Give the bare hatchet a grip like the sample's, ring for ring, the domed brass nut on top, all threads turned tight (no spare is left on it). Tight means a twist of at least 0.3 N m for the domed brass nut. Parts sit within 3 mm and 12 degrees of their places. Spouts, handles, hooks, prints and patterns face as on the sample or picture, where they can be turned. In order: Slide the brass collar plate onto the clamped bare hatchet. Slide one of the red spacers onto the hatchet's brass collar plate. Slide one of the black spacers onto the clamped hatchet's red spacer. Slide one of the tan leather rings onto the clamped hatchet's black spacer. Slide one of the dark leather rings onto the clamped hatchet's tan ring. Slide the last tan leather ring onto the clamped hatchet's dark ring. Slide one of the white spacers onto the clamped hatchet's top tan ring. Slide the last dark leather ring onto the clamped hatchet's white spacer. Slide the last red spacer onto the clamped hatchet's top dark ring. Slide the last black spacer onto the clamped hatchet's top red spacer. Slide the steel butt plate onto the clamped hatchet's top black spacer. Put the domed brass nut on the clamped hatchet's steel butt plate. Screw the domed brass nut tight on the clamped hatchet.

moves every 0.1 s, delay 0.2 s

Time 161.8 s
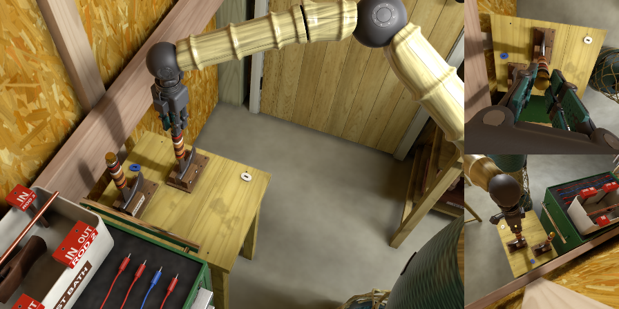C556 R462730436500600499570500429024e580648439

R500500498499556500500
R500501498500556500500e496485482
R500501498499556500500
R500501498499556500500
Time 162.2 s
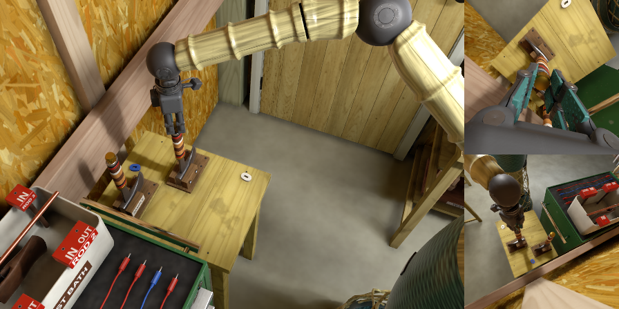C556 R462730436499600500495500400024e578641432

R500501498500556500500e495486479
R500501498500556500500
R500501498499556500500
R500501498500556500500e493488476
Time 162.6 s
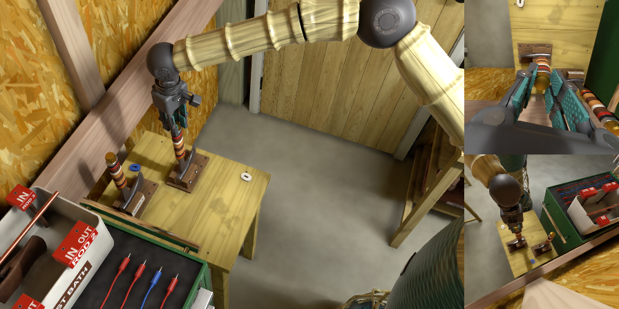C556 R462730436499600500422500437024e576635423

R501501499500556500500
R501501499500556500500
R501501499500556500500
R501501499500556500500e491494474
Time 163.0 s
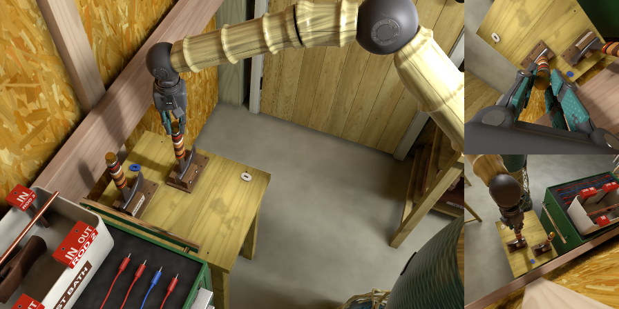C556 R462730436500600500401500515024e572630412

R501501499500556500500
R501501499500556500500
R501501499500546500500e492497477
R501500499500524499500
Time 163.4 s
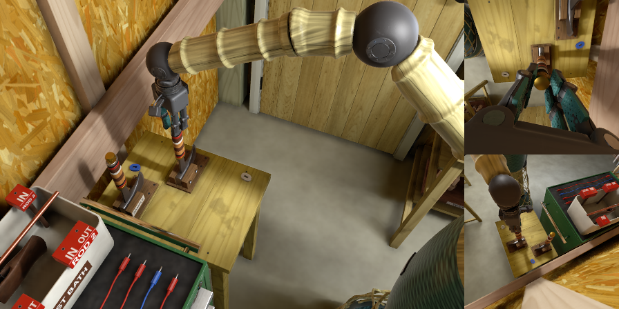C556 R462730435499600499444500583024e568628400

R501500500500507499500
hold
hold
R501500500500493500511
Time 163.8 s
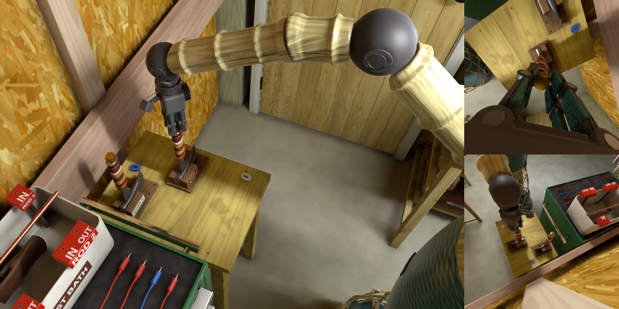C556 R462730435499600499463500593024e567628398

R501500499500482500500
R501501499500466499500
R498500502500453500500e508505526
R498500502500447500500
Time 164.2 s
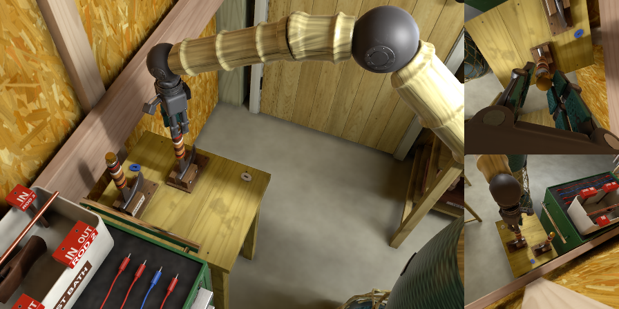C556 R462730435500600500438500579035e568628401

R500499501500446500500
R501499498500445500500e510508529
R500500499500445501500
R500501501499445501500
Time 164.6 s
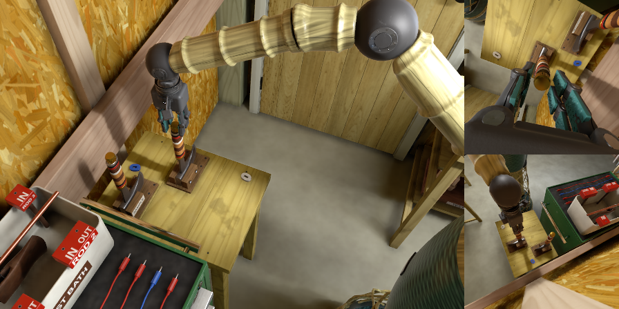C556 R462730435500600500400500509035e572631413

R500500500500445500500
R499499499500446500500e506513524
R499500498500445500500
R500500500500445500500
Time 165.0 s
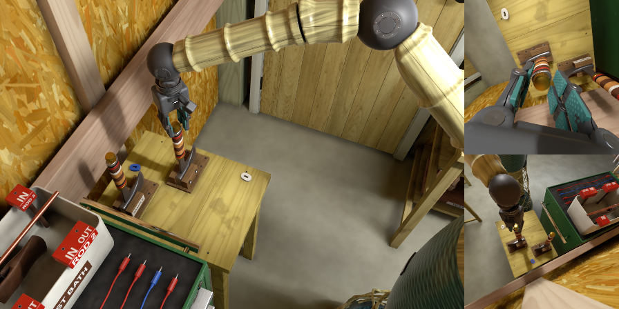C556 R462730435499600500426499432035e576636424

R500500500500446500500e506515521
R500499499500445500500
R500500500500445500500e505516519
R500500499500445501500
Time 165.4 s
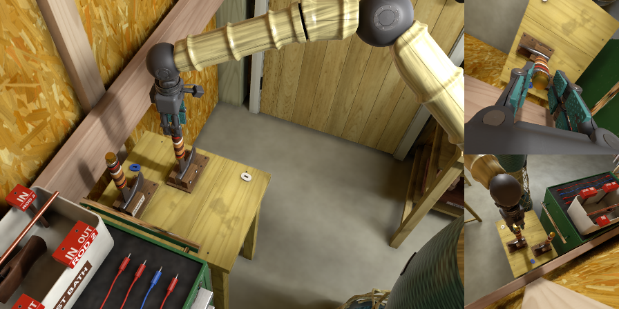C556 R462730435500600499501499400035e578642433

R500500499500446501500e504516517
R500500499500446500500
R500500500500445500500
R499500499501446500500e502516512
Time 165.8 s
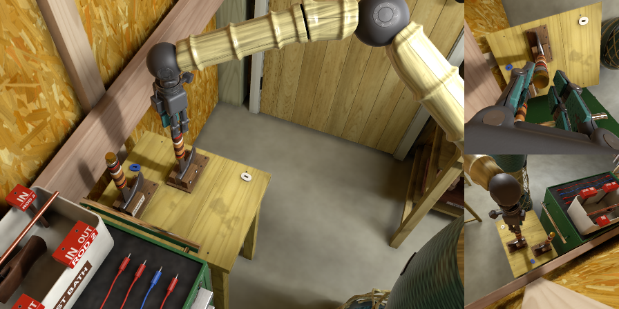C556 R462730435499600499574500433035e580649440

R500500499501448500500
R500500500500448500500
R500500500500448500500e501514510
R500500499500448500500
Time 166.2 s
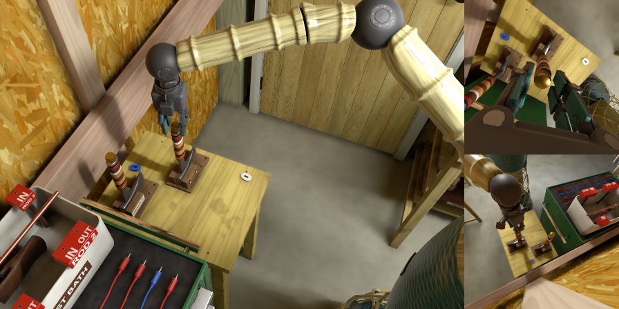C556 R462730435500600499600500507035e580655445

R500500500500449500477e501514509
R500499500500463501500
R500500499500483500500
R499500497500500500500
